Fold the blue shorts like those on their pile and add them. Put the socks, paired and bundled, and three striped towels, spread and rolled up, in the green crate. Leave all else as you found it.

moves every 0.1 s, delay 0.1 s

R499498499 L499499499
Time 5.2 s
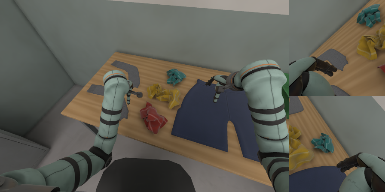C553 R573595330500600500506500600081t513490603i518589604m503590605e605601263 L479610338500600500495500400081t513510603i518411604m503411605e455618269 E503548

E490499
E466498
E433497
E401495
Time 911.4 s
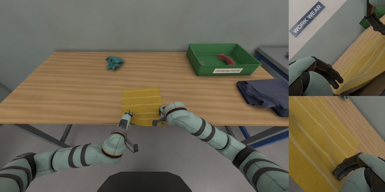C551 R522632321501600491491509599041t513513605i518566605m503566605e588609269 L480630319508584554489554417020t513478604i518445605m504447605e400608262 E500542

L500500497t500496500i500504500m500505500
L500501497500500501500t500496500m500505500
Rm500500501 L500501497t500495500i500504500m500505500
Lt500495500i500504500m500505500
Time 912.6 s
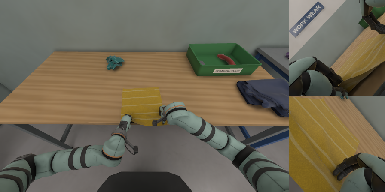C551 R522632321501600491491509599041t513513605i518566605m503566605e588609269 L480630318507584554488554417000t513469606i518455606m503458607e400608261 E500542

R497496499501500500500t500496500i500504501m500506500 Lt500489497i499505498m500505497
R494492500i500503500 Lt501483495i499507498m501507497
R491488501501499500500t500498500m500502500 Lt502478493i499510496m501508496
R489486501501498500500m500499500 Lt502478492i499512495m501509495
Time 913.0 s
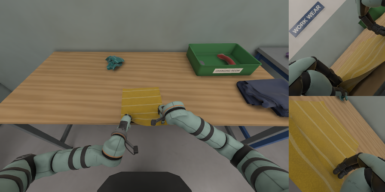C551 R520630322501600492491508599048t513509605i518569606m503571605e586609270 L480630318507584554488554417000t513469606i518456606m503458607e400608261 E500542

R489486500501498500500
R489485499502498500500
R492487498506498501500
R495490496510498502500
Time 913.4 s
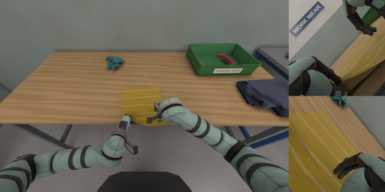C551 R516625322501600495488505599048t513509605i518569605m503570605e582608274 L480630318507584554488554417000t513468606i518456606m501459607e400608261 E500542

R499493492513499502500
R501496489515500502500
R501497488516500502500
R500498487516500502500
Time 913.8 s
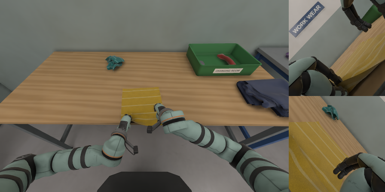C551 R515622319498599516487484598048t513509605i518569605m503570605e585610270 L480630318507584554488554417000t513468606i518456606m501459607e400608261 E500542

R500499488516500502500
R501501490516500502500
R501508491514500502500
R500514492512500502500e512497492
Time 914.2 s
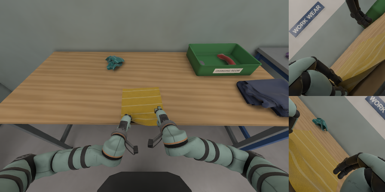C551 R515623316495592539488461591048t513509605i518569605m503570605e591610264 L480630318507584554488554417000t513468606i518456606m501459607e400608261 E500542

R500516494511500502500
R501517496509500501500
R501514497506500501500
R500508498504499501500
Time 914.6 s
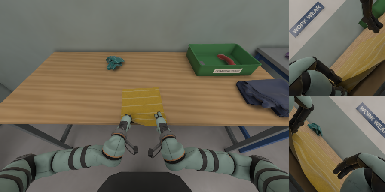C551 R515630314493585552489447584048t513509605i518569605m503570605e595610261 L480631318507584554488554417000t513468606i518456606m501459607e400608261 E500542

R500503499
R500500499
hold
hold
R500498502
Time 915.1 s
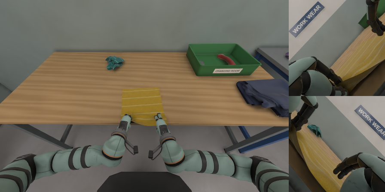C551 R515632314492584554488445583048t513509605i518569605m503570605e596610260 L480631318507584554488554417000t513468606i518456606m501459607e400608261 E500542

R500498506500501500500
R501498507
R501498506
R500499506
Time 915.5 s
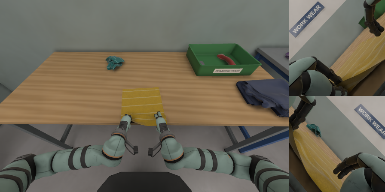C551 R515632317492584554489445583048t513509605i518569605m503570605e595610261 L480631318507584554488554417000t513468606i518456606m501459607e400608261 E500542

R500498506e500496508
R500496504
R500495503
R500493502
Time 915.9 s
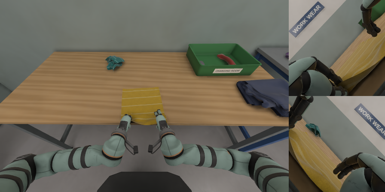C551 R515631319493584554489445583048t513509605i518569605m503570605e595609263 L480631318507584554488554417000t513468606i518456606m501459607e400608261 E500542

R500492501
R500493502
R500493503
R500494504
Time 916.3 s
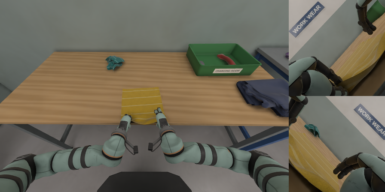C551 R515629320492584554489445583048t513509605i518569605m503570605e595608264 L480631318507584554488554417000t513468606i518456606m501459607e400608261 E500542

R500496504
R500497503
hold
hold
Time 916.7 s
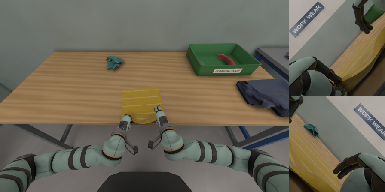C551 R515628322493584554489445583048t513509605i518569605m503570605e595608265 L480631318507584554488554417000t513468606i518456606m501459607e400608261 E500542

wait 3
R500499498t500505500i500495500m500495500
R501500497
R501500496t500505500i500495500m500495500
R500500496499500499500t500504500i500495500m500495500
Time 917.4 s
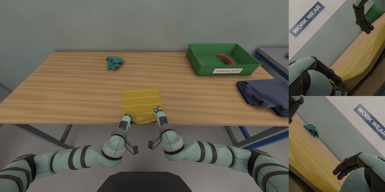C551 R515628322493584554489445583042t513512605i518566605m503566606e595608265 L480631318507584554488554417000t513468606i518456606m501459607e400608261 E500542

R500501497t500504500i500495500m500495500
R500501497500500500500t500504500i500495500m500494500
R501500497t500504500i500495500m500494500
R501500497t500505500i500496500m500494500
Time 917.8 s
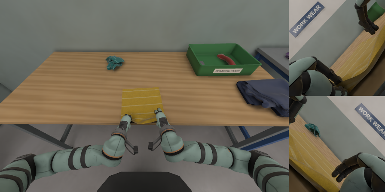C551 R515629320493584554489446583032t513516605i518560605m503560606e595608264 L480631318507584554488554417000t513468606i518456606m501459607e400608261 E500542

R500501496t500505500i500496500m500494500
R500501496500499500500t500505500i500495500m500494500
R500500497t500505500m500494500
R501500497t500505500i500495500m500494500
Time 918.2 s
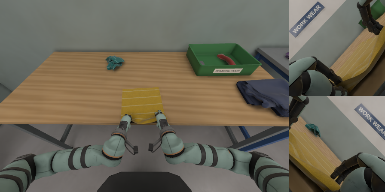C551 R516630319493584554488446583020t513522605i518555605m503553606e596608263 L480631318507584554488554417000t513468606i518456606m501459607e400608261 E500542

R501500497t500505500i500495500m500494500
R500500497t500505500i500495500m500494500
R500500497t499505500i500495500m500494500
R500500497t499506500i500495500m500494500
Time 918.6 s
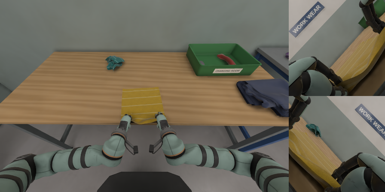C551 R516630318493584554488446583008t513527605i518550605m503546606e596609262 L480631318507584554488554417000t513468606i518456606m501459607e400608261 E500542

Rt500506500i500495500m500494499
Rt500507500i500494500m500494499
Rt500508499i500493499
Rt500505499i500492498
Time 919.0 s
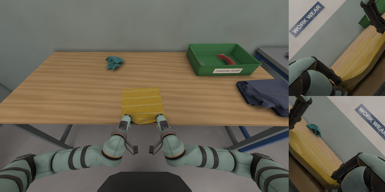C551 R516631318493584554488446583003t512529606i518547606m503542607e596609262 L480631318507584554488554417000t513468606i518456606m501459607e400608261 E500542

Rt501511497i499494498m501495498
Rt502518495i498490497m501493497
Rt502524492i498488495m501492495
Rt503525491i498487495m501491495
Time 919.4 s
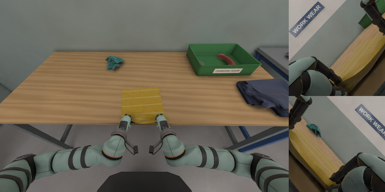C551 R516630318493584554488446583002t512528606i518544606m503541607e596609262 L480631318507584554488554417000t513468606i518456606m501459607e400608261 E500542

hold
hold
hold
hold
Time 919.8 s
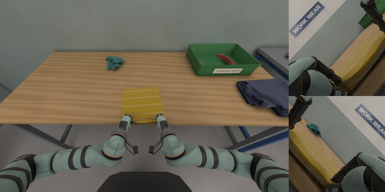C551 R516631318493584554488446583000t513530606i515544606m506542607e596609262 L480631318507584554488554417000t513468606i518456606m501459607e400608261 E500542

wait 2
R500498498
R500497495499500500500e501498502 L499497496499500500500
R501495492498500500500 L499495492498500500500
R501493488496500499500 L500493489496500500500
R501494484495500499500 L500493487495500500500
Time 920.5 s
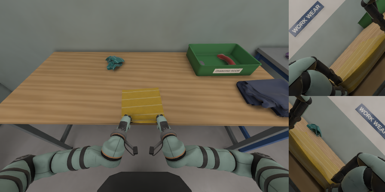C551 R516630316492585552488447584000t513530606i515544606m506542607e596609262 L479630316507585552488553416000t513468606i518456606m502460606e399609260 E500542

R500495483495500500500 L500495485495500501500e502503496
R500496483494500499500 L500496485494499501500e503504496
R500497483493500499500 L500496485494499501500
R500496484493501499500 L500496486493500501500
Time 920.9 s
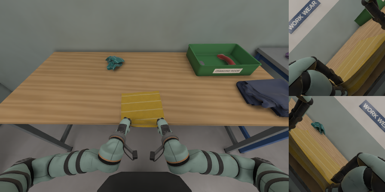C551 R516628310493588546487453588000t513530606i515544606m506542607e596611258 L479628311507588546488547412000t513467606i518456606m502460606e400610258 E500542

R500495487490501498500 L500496489490500501500
R499494492487500498500e487508498 L500494493486500502500
R500494497485500498500e484508502 L501493497484500502500
R500493501484500497500e479510502 L501493501484500502500
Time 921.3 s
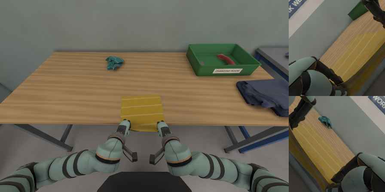C550 R516627303496595531487469594000t513530606i515544606m506541607e592615255 L479627305504595531487531406000t513467606i518456606m502460606e404614256 E500542

R500494507484500497500e475509504 L500494506484500502500
R500494512484500498500e473507508 L500494510484500502500
R499495514483500498500e471506510 L500495511484500502500
R500496514483500498500 L500497511484500502500
